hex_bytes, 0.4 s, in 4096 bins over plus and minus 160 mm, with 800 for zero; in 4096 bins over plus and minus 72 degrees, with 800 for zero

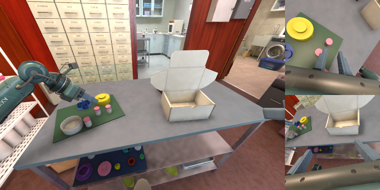R 298 147 164, -41 60 68, 90 15 41, 110. L -221 281 374, 52 78 36, 72 -16 -68, 27. Base. Head 0 34. Camera 407, 0 56 83, 100 0 0

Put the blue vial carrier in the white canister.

80080080080080080000080D56278497377B624C27800800800800800
